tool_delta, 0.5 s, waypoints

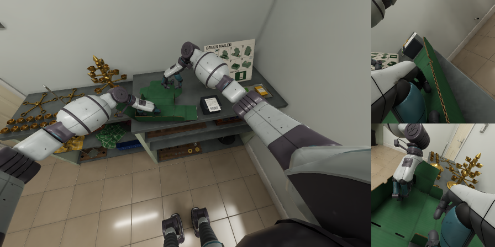R -88 562 661, 0 99 -15, -100 1 5, 15, tips 24 33 133, 26 83 135, 8 54 93. L -237 669 527, 0 97 26, -100 2 -9, 28, tips 24 -25 133, 25 -92 135, 9 -54 93. Base. Camera 692, 0 83 56, 100 0 0

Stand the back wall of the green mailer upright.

R484501540501501501501t500500500i499500499m500500500 L502499502500500500501t500500501i500500500m500500500 B500500500
